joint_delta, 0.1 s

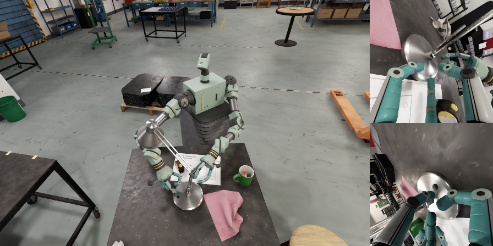R joints 18 70 4 94 101 -81 -130, 535 -545 906, 69 15 -71, -68 46 -57, 10, tips 0 1 146, 17 9 109, -17 10 109. L joints 62 -21 -65 59 -138 36 -13, 532 -406 911, 31 -90 -31, 10 -30 95, 35, tips 0 26 147, 22 -13 147, -22 -13 147. Torso joints 261. Camera 1010 -691 1819, -67 34 -66, 50 87 -6

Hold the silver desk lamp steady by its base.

R537481491475524472364501t500500500i500500499m500500500 L500500500500500500500499t500499500i500500500m500500500
